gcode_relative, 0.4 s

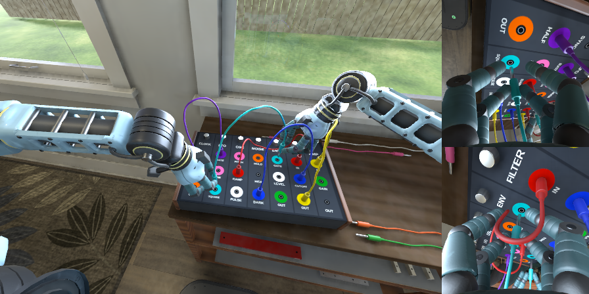R 534 -124 125, -2 38 -92, -88 -44 -17, 23, tips 19 -20 131, 19 19 131, -19 13 134, -19 -12 134. L 375 96 125, 25 -29 -92, 94 31 15, 23, tips 19 20 131, 19 -19 131, -19 -12 133, -19 12 134. Base. Camera 131 14 537, 66 12 -75, 18 -98 0

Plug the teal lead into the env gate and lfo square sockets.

T1 G91 G1 X-1.0 Y-0.2 Z-4.9 A0.5 B0.2 C0.0 S22.8
T2 G91 G1 X-0.2 Y-0.1 Z-4.7 A0.0 B0.0 C0.0 S23.1
